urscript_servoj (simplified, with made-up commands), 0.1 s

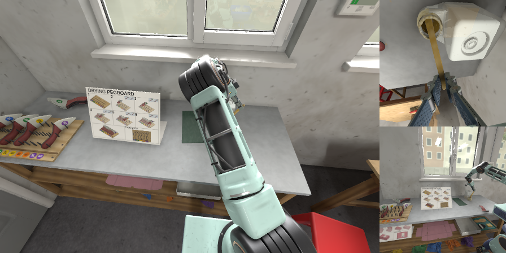R joints -30 63 -40 67 -2 58 91, 676 -67 192, 8 -60 -80, 99 15 -1, 13. Torso joints 409. Base. Head 6 49. Camera -2 143 762, 66 7 -75, 10 -99 0
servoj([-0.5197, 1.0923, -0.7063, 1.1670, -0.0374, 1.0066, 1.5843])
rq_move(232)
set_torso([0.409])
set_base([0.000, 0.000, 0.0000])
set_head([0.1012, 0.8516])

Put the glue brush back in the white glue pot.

servoj([-0.4721, 1.0766, -0.6723, 1.1714, -0.0095, 0.9853, 1.5424])
rq_move(237)
set_head([0.0982, 0.8502])
